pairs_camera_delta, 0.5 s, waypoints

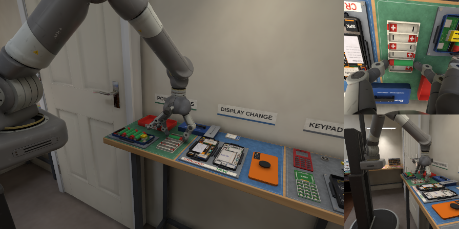R 17 84 850, -5 93 36, -88 -21 43, 66, tips 0 -46 176, 30 123 159, 0 43 178, -30 110 169. Base. Camera 406, 2 -94 -35

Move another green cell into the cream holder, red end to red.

position x=-64 y=-33 z=-1 rotation rx=-0.5 ry=+23.6 rz=+8.7 grip=+7 thumb thumb_x=+0 thumb_y=-4 thumb_z=+0 index index_x=+0 index_y=+1 index_z=-2 middle middle_x=+0 middle_y=+4 middle_z=+0 ring ring_x=+0 ring_y=+9 ring_z=-7 | base forward=+0 left=+0 turn_left=+0.0
